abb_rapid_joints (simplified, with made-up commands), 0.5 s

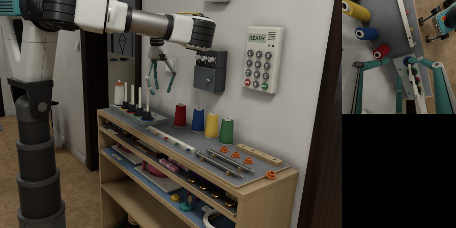R joints 79 37 -85 117 73 -88 -39, 556 -62 183, 16 6 -98, -47 88 -3, 64, tips 0 -38 200, 33 19 199, -34 19 200. Torso joints 437. Base. Camera -459 -1007 477, 73 63 -28, 66 -75 3
MoveAbsJ [79.5,36.8,-84.6,117.0,72.7,-87.9,-39.0], v10, fine, tool0;
g_MoveTo 64.3;
Set_thumb [0.0,-38.3,199.9];
Set_index [33.4,19.2,199.5];
Set_middle [-33.7,19.4,199.7];
Set_torso [437.2];
Set_base [0.0,0.0,0.0];

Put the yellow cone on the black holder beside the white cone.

MoveAbsJ [75.1,63.5,-85.6,133.6,63.9,-75.1,-56.4], v300, fine, tool0;
g_MoveTo 64.7;
Set_thumb [0.0,-38.5,199.9];
Set_index [33.4,18.9,199.5];
Set_middle [-34.1,19.5,199.7];
Set_torso [436.4];
Set_base [0.1,0.1,0.0];
